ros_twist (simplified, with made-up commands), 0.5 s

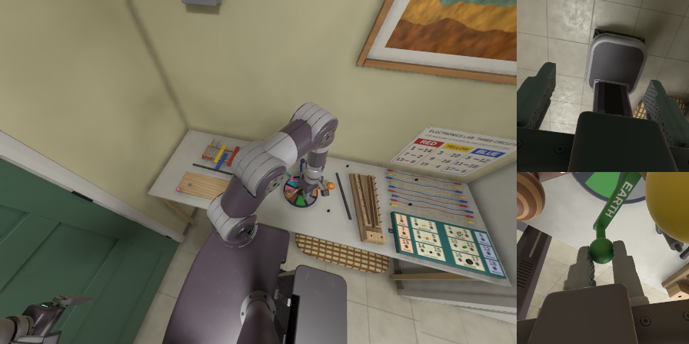R -182 -461 172, -13 12 -98, -67 -75 0, 23. L 423 159 313, 0 0 -100, 0 -100 0, 94. Base. Head -75 58. Camera -41 -68 923, 14 -51 -85, -97 -26 0

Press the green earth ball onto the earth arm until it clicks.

right_twist: {linear: {x: 0.000, y: 0.000, z: -0.005}, angular: {x: 0.00, y: 0.00, z: 0.00}}
right_gripper: {position: 0.000}
left_twist: {linear: {x: 0.000, y: 0.002, z: 0.000}, angular: {x: 0.00, y: 0.00, z: 0.00}}
left_gripper: {position: 0.094}
cmd_vel: {linear: {x: 0.000, y: 0.000}, angular: {z: 0.000}}
head: {pan: 0.00, tilt: 0.00}
